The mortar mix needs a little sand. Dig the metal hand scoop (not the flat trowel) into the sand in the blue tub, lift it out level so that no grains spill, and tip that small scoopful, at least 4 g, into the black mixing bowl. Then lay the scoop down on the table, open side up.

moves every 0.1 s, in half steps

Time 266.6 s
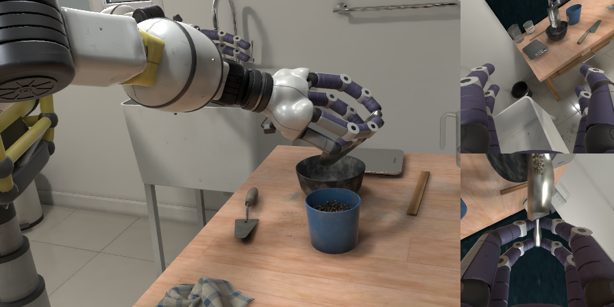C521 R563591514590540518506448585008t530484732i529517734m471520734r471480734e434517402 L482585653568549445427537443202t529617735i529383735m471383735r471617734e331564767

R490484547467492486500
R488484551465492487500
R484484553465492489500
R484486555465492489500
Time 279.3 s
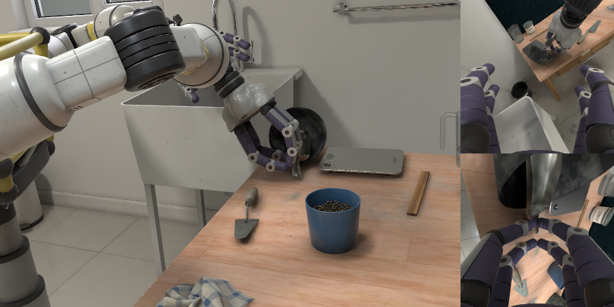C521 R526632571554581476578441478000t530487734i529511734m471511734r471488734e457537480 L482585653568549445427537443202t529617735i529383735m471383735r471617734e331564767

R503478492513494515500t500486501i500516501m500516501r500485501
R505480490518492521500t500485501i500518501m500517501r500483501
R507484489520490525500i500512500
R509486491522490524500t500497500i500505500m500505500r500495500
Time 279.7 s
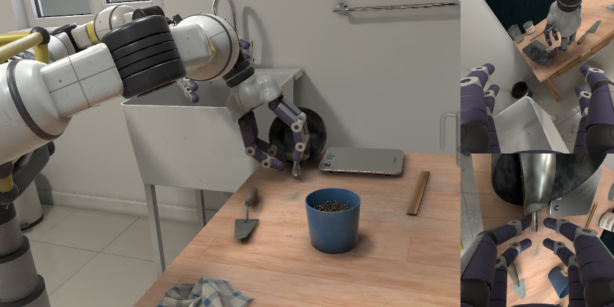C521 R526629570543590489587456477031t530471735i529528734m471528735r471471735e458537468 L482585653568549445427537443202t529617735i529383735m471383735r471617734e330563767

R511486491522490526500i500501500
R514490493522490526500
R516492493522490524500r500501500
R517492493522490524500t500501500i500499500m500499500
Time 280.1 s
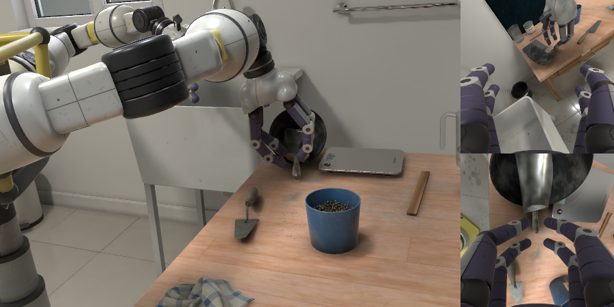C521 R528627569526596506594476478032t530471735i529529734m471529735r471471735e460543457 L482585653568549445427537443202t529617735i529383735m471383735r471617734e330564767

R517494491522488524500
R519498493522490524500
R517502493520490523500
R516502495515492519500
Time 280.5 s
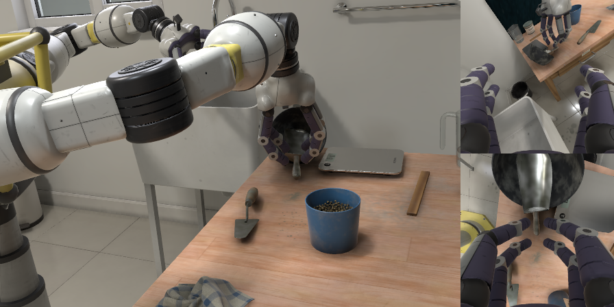C521 R531626569508597521599496484030t530472735i529528734m471528734r471472735e461552452 L482585653568549445427537443202t529617735i529383735m471383735r471617734e331564767

R512500497511496511500
R506502500506498506500
R502500502502500500500
hold
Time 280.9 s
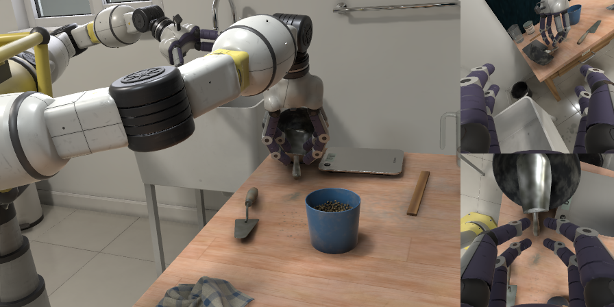C521 R532626569503597525599501485030t530472735i529528734m471528734r471472735e461555451 L482585653568549445427537443202t529617735i529383735m471383735r471617734e331564767

R500500500
R498510500502500498500
R496524504508500499500
R497538508510500499500
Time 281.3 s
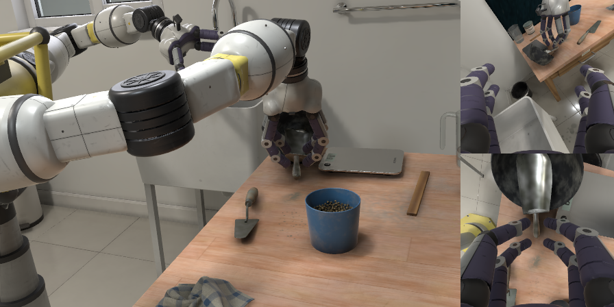C521 R531629569504596528599500485030t530472735i529528734m471528734r471472735e461557450 L482585653568549445427537443202t529617735i529383735m471383735r471617734e331564767

R499540510508500499500
R499534510
R499528508
R500526506
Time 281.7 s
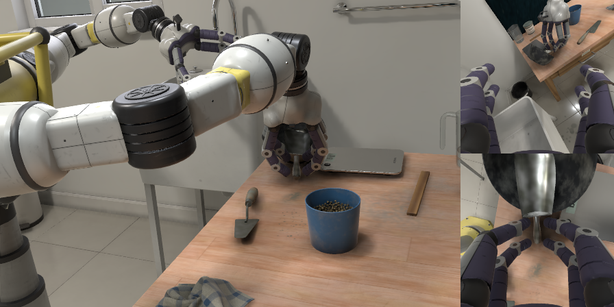C521 R531636571504595530599500485030t530472735i529528734m471528734r471472735e462562448 L482585653568549445427537443202t529617735i529383735m471383735r471617734e331564767

R500524506
R500516506
hold
R500506502502500500500
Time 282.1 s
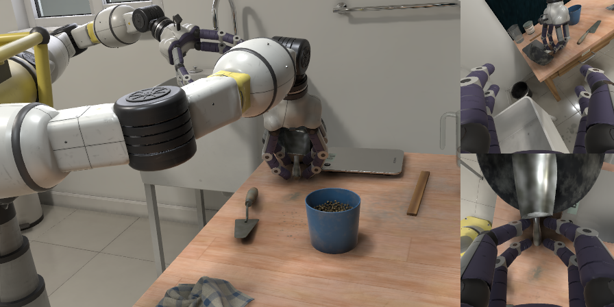C521 R531638572505595529599500485030t530472735i529528734m471528734r471472734e462563449 L482585653568549445427537443202t529617735i529383735m471383735r471617734e331564767

hold
hold
R500508504496500500500t500505500i500495500m500496500r500504500
R500508506490500501500
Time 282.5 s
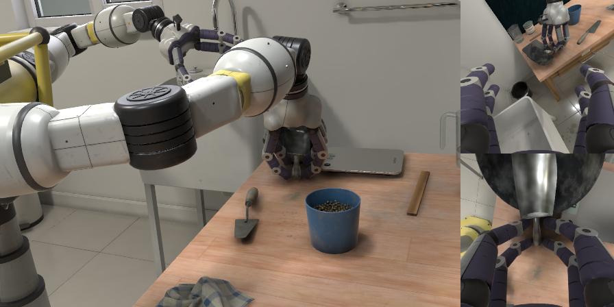C521 R531638572504596528599500485025t530475735i529526734m471526734r471474734e462563450 L482585653568549445427537443202t529617735i529383735m471383735r471617734e331564767

Rt500505500i500495500
R500506502496500500500t500505500i500495500m500496501r500504501
Rt500505500i500495500r500504501
R500504500t500505500i500495500m500496500r500504500
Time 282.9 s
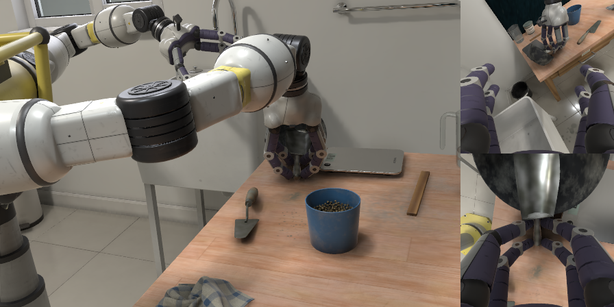C521 R531638572504597525599500485014t530480735i529520735m471522735r471478735e462562454 L482585653568549445427537443202t529617735i529383735m471383735r471617734e331564767

Rt500499500i500499500m500500499r500506500
Rt500505498i500494498m500493498r500506498
Rt500514494i500481492m500480492r500518492
Rt500523490i500469485m500468486r500529486
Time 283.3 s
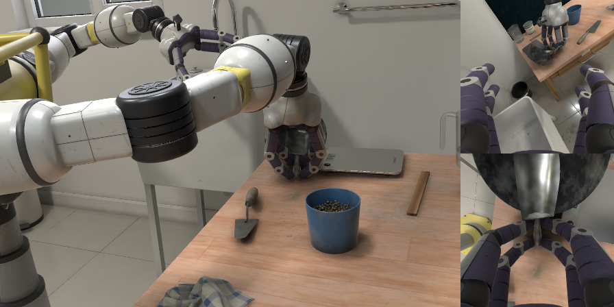C521 R531638573504597525599500485011t530482734i529519734m471521734r471481734e462562454 L482585653568549445427537443202t529617735i529383735m471383735r471617734e331564767

Rt500524489i500466483m500465484r500533484
hold
Rm500467485
hold
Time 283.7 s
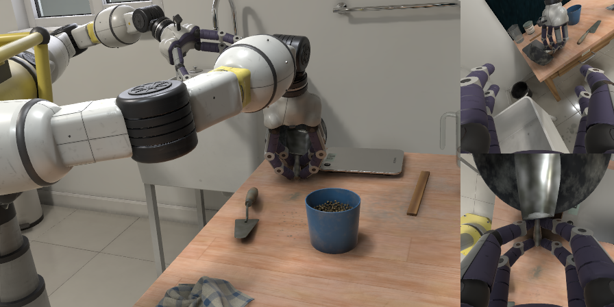C521 R531638572504597525599500485010t530483734i529518734m471520734r471481734e462562454 L482585653568549445427537443202t529617735i529383735m471383735r471617734e331564767

hold
hold
R500500498t500525488i500464482m500465483r500535483
R498498498t500526487i500462481m500463482r500536482
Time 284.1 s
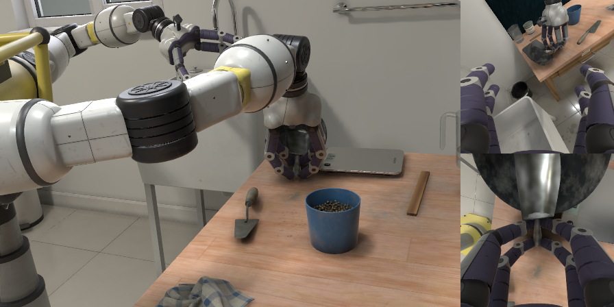C521 R531638572504597525599500485010t530483734i529518734m471520734r471481734e462562454 L482585653568549445427537443202t529617735i529383735m471383735r471617734e331564767

R498496494t500524489i500465483m500465484r500534484
R498494494t500519491i500472487m500473488r500526488
R500496498t500518492
R500498504
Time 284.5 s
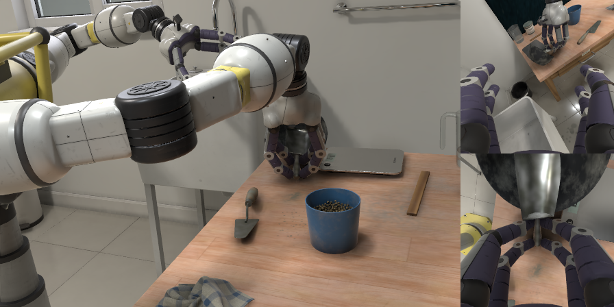C521 R531638572504597525599500485010t530483734i529518734m471520734r471481734e462561453 L482585653568549445427537443202t529617735i529383735m471383735r471617734e331564767

R500500496
R497500486
R496498474t500520491i500471486m500471487r500528487
R496498472t500519492i500472488m500473489r500526489
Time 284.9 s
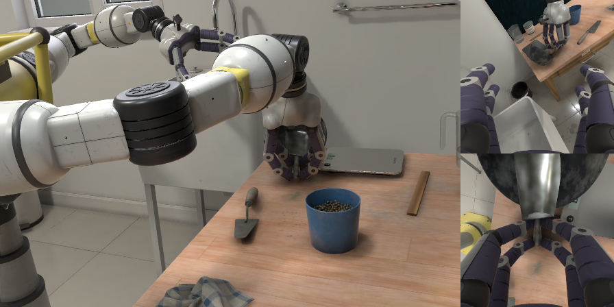C521 R531638568504597525599499485010t530483734i529518734m471520734r471481734e462561450 L482585653568549445427537443202t529617735i529383735m471383735r471617734e331564767

R496498472t500521490i500469485m500469486r500530486
R494498474t500524489i500465483m500466484r500533484
R494496474t500526487i500461480m500462481r500537481
R494494476
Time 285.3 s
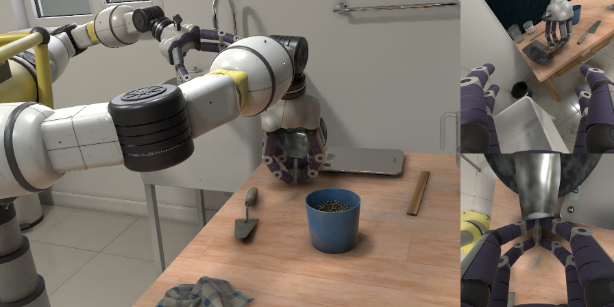C521 R529637563504597525599499485009t530483734i529518734m471520734r471481734e461561444 L482585653568549445427537443202t529617735i529383735m471383735r471617734e330563767

R496494478
R497494482
R497496490
hold
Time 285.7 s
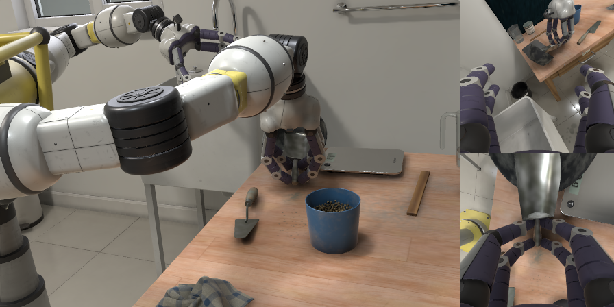C521 R529636560504597525599500485009t530483734i529518734m471520734r471481734e461561440 L482585653568549445427537443202t529617735i529383735m471383735r471617734e331564767

hold
hold
R495490482e497488484
R489482465
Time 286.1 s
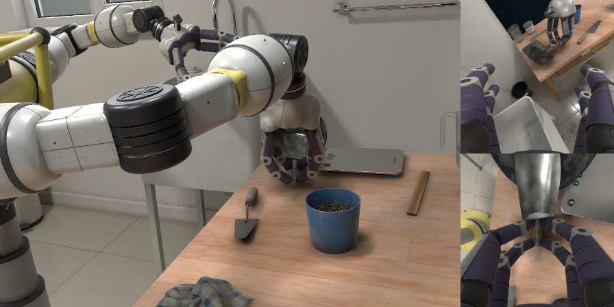C521 R528635558504597525599500485009t530483734i529518734m471520734r471481734e460560440 L482585653568549445427537443202t529617735i529383735m471383735r471617734e331564767

R486476449500496498500
R484482449500490496500
R484488453496486494500
R487494461490486495500
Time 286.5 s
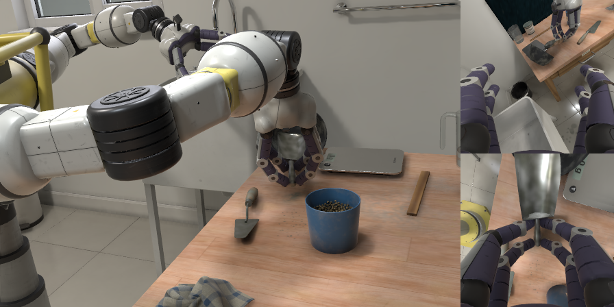C521 R525632548507597523600495492009t530483734i529518734m471520734r471481734e458558429 L482585653568549445427537443202t529617735i529383735m471383735r471617734e331564767

R490494471486488497500
R492498479484490497500
R493498484482490497500
R493500488480490498500
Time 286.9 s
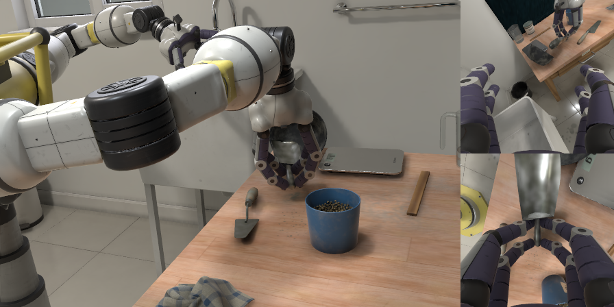C521 R523631543508599513600492500009t530483734i529518734m471520734r471481734e457554430 L482585653568549445427537443202t529617735i529383735m471383735r471617734e331564767

R495502492480492498500
R496504494480494496500
R498504494480494496500
R496506496480494496500
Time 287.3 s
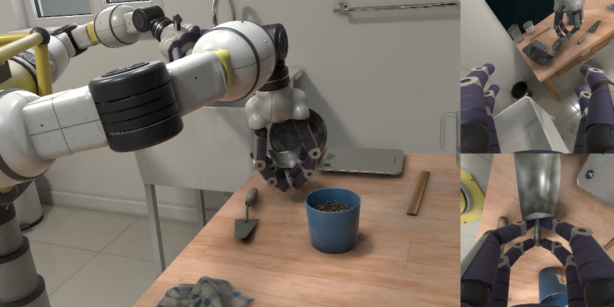C521 R523633541510599499599490506009t530483734i529518734m471520734r471481734e458550436 L482585653568549445427537443202t529617735i529383735m471383735r471617734e331564767

R498512498480496498500
R498514500482498497500
R498520504486500499500
R498524504490500499500
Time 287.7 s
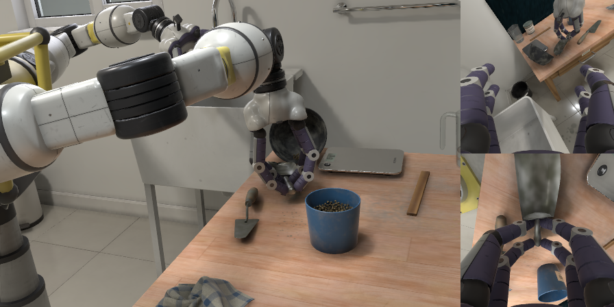C521 R522636541511599488599490509009t530483734i529518734m471520734r471481734e459548445 L482585653568549445427537443202t529617735i529383735m471383735r471617734e331564767

R500518500
R500506500
hold
hold
Rt500520491i500470486m500471487r500528487
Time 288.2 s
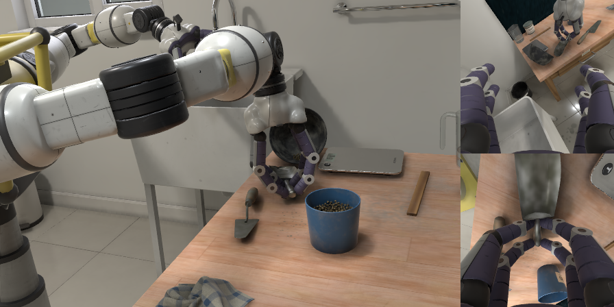C521 R522638540512598486599489509010t530483734i529518734m471520734r471481734e460549446 L482585653568549445427537443202t529617735i529383735m471383735r471617734e331564767

Rt500507497i500489496m500490496r500510496
Rt500499500i500501500m500501500r500499500
Rt500497500i500503500m500503500r500497500
Rt500495500i500505500m500504500r500495500
R500502500t500482500i500517500m500517500r500483500
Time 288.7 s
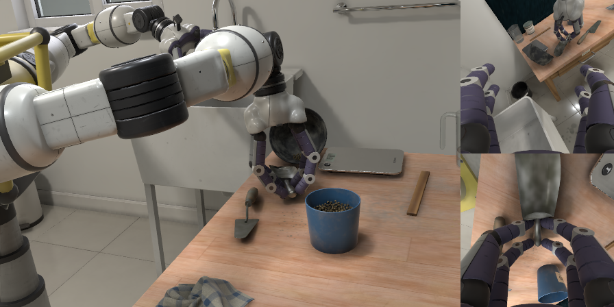C521 R522638541512598487599489509017t530479734i529522734m471523734r471478734e460549446 L482585653568549445427537443202t529617735i529383735m471383735r471617734e331564767

Rt500472500i500528500m500528500r500472500
Rt500466500i500535500m500535500r500465500
Rt500465500i500536500m500536500r500463500
Rt500463500i500536500m500536500r500463500
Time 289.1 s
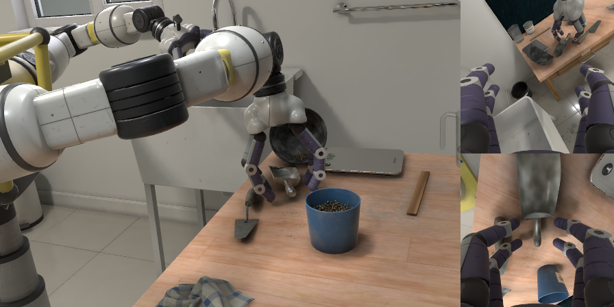C521 R522638541512598487599489509093t530441734i529559735m471560735r471440734e460549446 L482585653568549445427537443202t529617735i529383735m471383735r471617734e331564767

Rt500456498i500537500m500537500r500463500
Rt500448495i500537500m500537500r500463500
Rt500459493i500525499m500524499r500476499
Rt500485497m500511499
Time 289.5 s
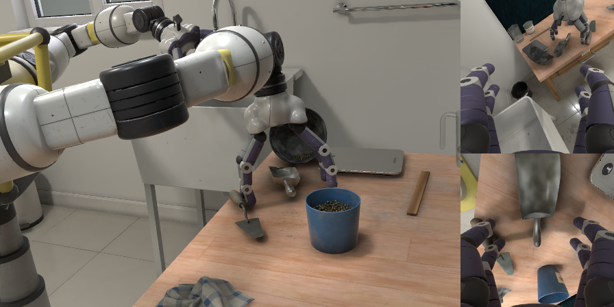C521 R522638540511598487599490509198t530381730i529604735m471606735r471395735e460549446 L482585653568549445427537443202t529617735i529383735m471383735r471617734e331564767

Rt500501501r500497500
Rt500511505r500499500
Rt500512504
Rt500513504
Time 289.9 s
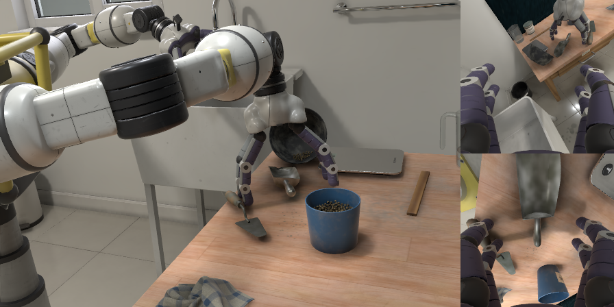C521 R522637541511598487599490509197t530385733i529607734m471607735r471392735e460549446 L482585653568549445427537443202t529617735i529383735m471383735r471617734e331564767

Rt500511503
R502502498t500509502
R502498498t500508502
R502492496
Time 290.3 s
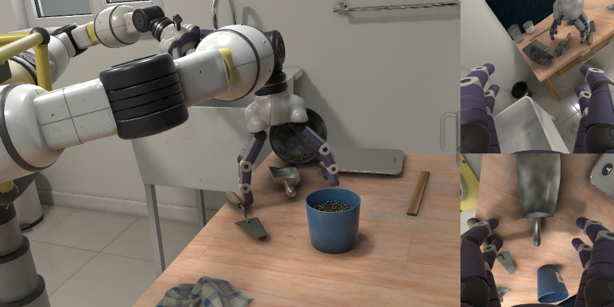C521 R522637540511599487599491509187t530395735i529607734m471607735r471392735e460549446 L482585653568549445427537443202t529617735i529383735m471383735r471617734e331564767

R500482496
R500468494t500498500
R500460496t500495499
R502462496508502499500e492480477
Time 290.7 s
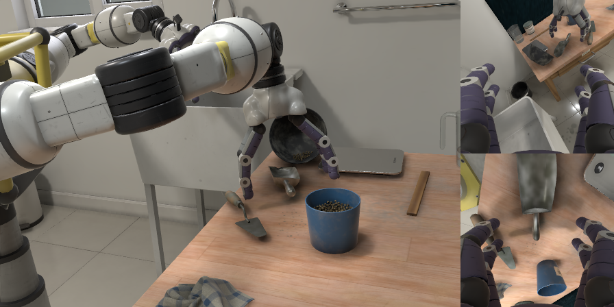C521 R522631539512598487599489509186t530395735i529607734m471607735r471392735e459546445 L482585653568549445427537443202t529617735i529383735m471383735r471617734e331564767

R502464500518504501500
R502466502526506500500
R503470508528506502500
R505474512528504502500
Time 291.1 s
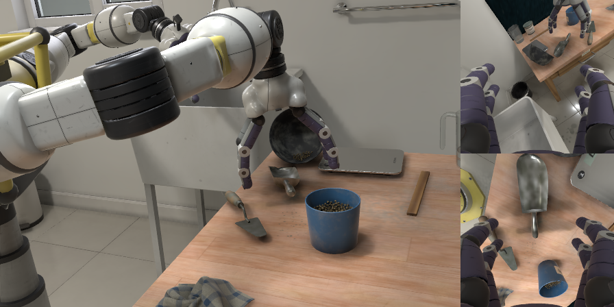C521 R523624541512599501599488504189t530393735i529607734m471607735r471392735e457545435 L482585653568549445427537443202t529617735i529383735m471383735r471617734e331564767

R507474516528504502500
R505478520530506500500
R506482522530506500500
R508484525530504500500
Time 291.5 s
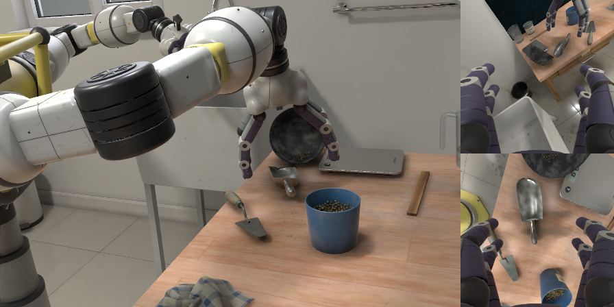C521 R524619546513597520599487497189t530393735i529607734m471607735r471392735e456549426 L482585653568549445427537443202t529617735i529383735m471383735r471617734e331564767

R508484529530504502500
R509486533530504502500
R509488535530506500500
R509492535528506500500
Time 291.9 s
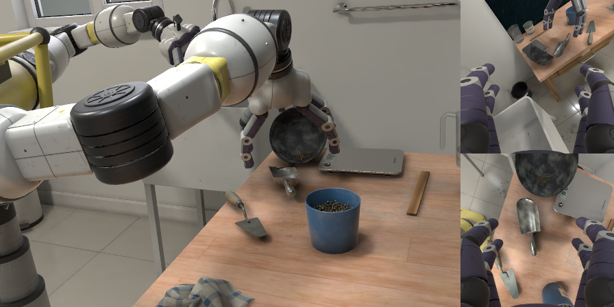C521 R526616553513591538599489492189t530393735i529607734m471607735r471392735e455556420 L482585653568549445427537443202t529617735i529383735m471383735r471617734e331564767

R511494537530506500500
R511498537530504500500
R509500539530504500500
R509500539530504498500
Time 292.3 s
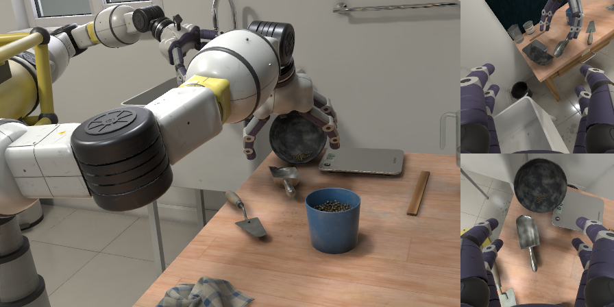C521 R528614562515583554599492486189t530393735i529607734m471607735r471392735e454564417 L482585653568549445427537443202t529617735i529383735m471383735r471617734e331564767

R509502539530506498500e492546477
R509506537530506500500
R509506537530504500500
R509510537530504500500
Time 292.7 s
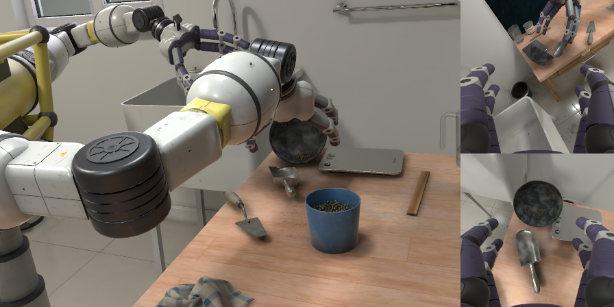C521 R530614570517571569598495481189t530393735i529607734m471607735r471392734e453573414 L482585653568549445427537443202t529617735i529383735m471383735r471617734e330563767

R509512537532506498500
R509514533530506498500
R509514533530506500500
R509518535524504500500
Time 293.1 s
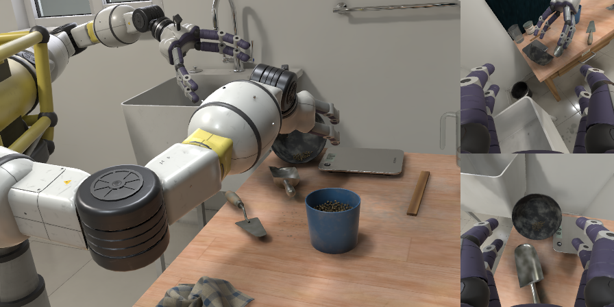C521 R532615578520556580597498477189t530393735i529607734m471607735r471392734e452585412 L482585653568549445427537443202t529617735i529383735m471383735r471617734e330563767

R507518536518502499500
R504510524
hold
hold
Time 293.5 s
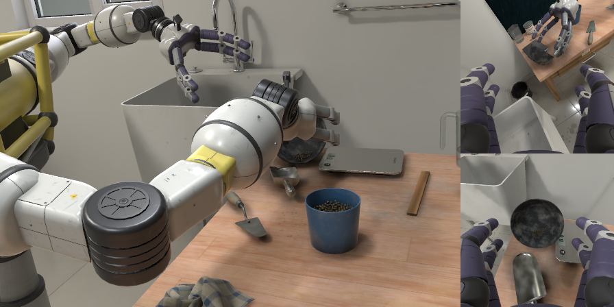C521 R533617583521550584597500476189t530393735i529607734m471607735r471392734e452592414 L482585653568549445427537443202t529617735i529383735m471383735r471617734e330563767

R500502500500502500500
hold
hold
R503508514
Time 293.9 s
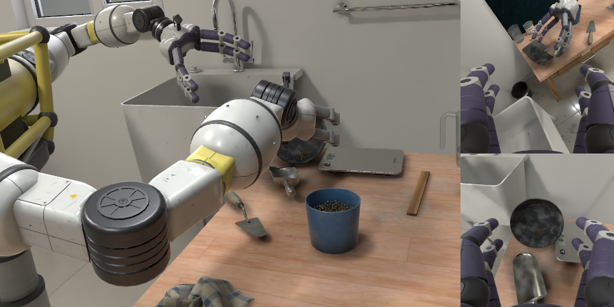C521 R533618583522550584597500475189t530393735i529607734m471607735r471392734e452591414 L482585653568549445427537443202t529617735i529383735m471383735r471617734e330563767

R508518529
R509524539
R509522537
R509520535
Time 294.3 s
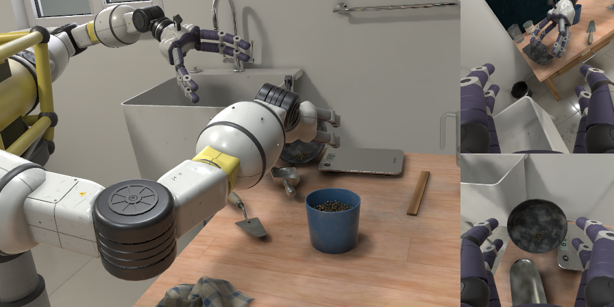C521 R535622590521550584597500476189t530393735i529607734m471607735r471392734e454593420 L482585653568549445427537443202t529617735i529383735m471383735r471617734e330563767

R509520535
R509520533e510500527
R508514525
R505508514
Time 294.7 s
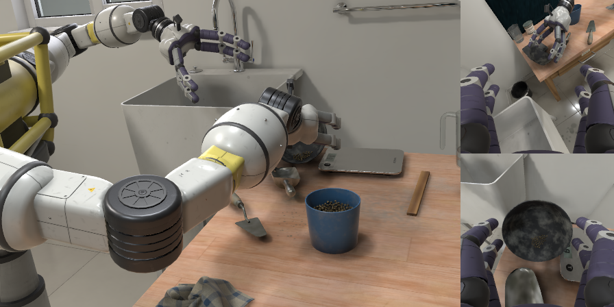C521 R536626597521550584597500475189t530393735i529607734m471607735r471392734e456594427 L482585653568549445427537443202t529617735i529383735m471383735r471617734e331564767

hold
hold
hold
Rt500507500i500494500m500494500r500506500
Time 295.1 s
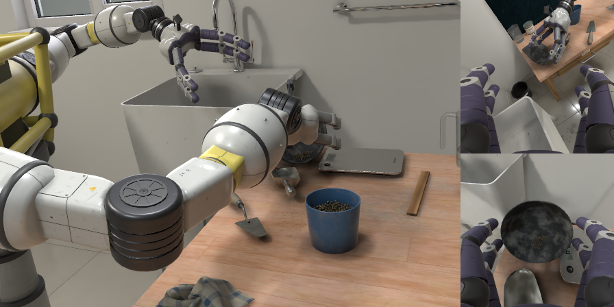C521 R537626597522550584597500475189t530393735i529607734m471607735r471392734e456594427 L482585653568549445427537443202t529617735i529383735m471383735r471617734e331564767

Rt500513500i500488500m500488500r500512500
Ri500488500m500488500r500512500
Rt500506500i500488500m500489500r500512500
Rt500503500i500488500m500488500r500512500
